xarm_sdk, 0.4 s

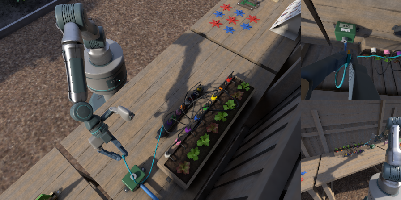R 709 -320 190, 75 11 -65, -3 99 13, 13. Base. Camera 944 -374 987, -38 34 -86, 68 73 -1
arm.set_servo_cartesian([709.3, -320.1, 189.6, 168.9, 48.6, 173.4])
arm.set_gripper_position(121)
base.move(0.0, 0.0, 0.0)

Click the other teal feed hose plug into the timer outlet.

arm.set_servo_cartesian([773.2, -337.5, 135.0, 169.2, 53.4, 176.8])
arm.set_gripper_position(81)
